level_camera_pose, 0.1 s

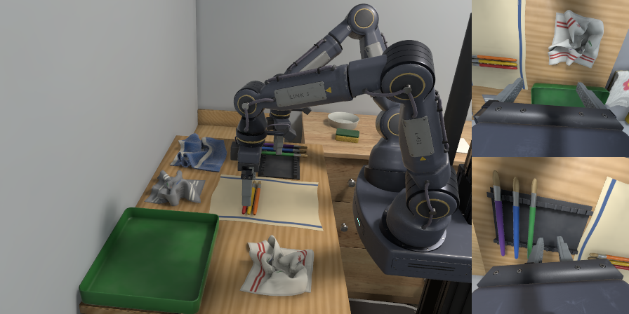R 158 639 1319, 0 100 0, 13 0 -99, 27. L 44 532 883, 0 100 0, -12 0 -99, 110. Base. Camera 706, 1 46 89, 100 -2 0
R539660580500600500513500401027 L511633471500600500488500401110 B500500500

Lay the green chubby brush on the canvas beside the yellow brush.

R542660586500600500498500400027
